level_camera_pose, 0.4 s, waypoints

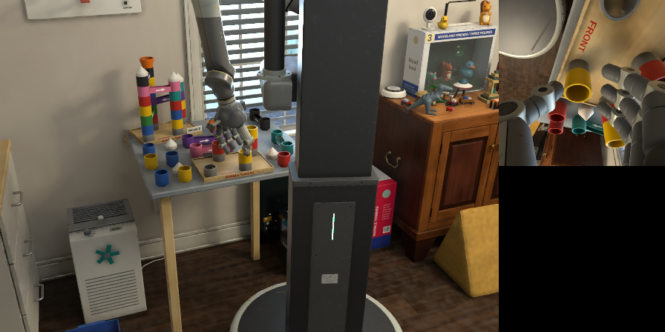R -44 704 1665, 19 96 19, -65 -2 76, 52, tips 0 -38 176, 30 35 178, 0 38 179, -30 35 178. Base. Camera 1526, -1 42 91, 100 1 0
R489676666519596519435498576052t500500500i500500500m500500500r500500500 B500500500

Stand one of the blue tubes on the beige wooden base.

R454675655507599511420499560058t500496500i500504500m500502500r500504500
